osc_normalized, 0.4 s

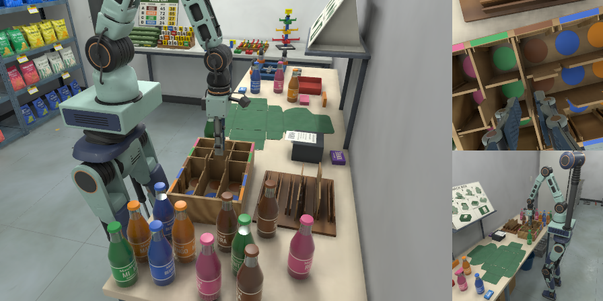R 372 -14 143, 0 0 -100, 9 -100 0, 22. Base. Camera 617 -853 655, -22 83 -52, 97 26 0

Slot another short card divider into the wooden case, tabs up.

[0.299, -0.054, 0.128, -0.002, 0.008, 0.417, 0.68, 0.000, 0.000, 0.000]
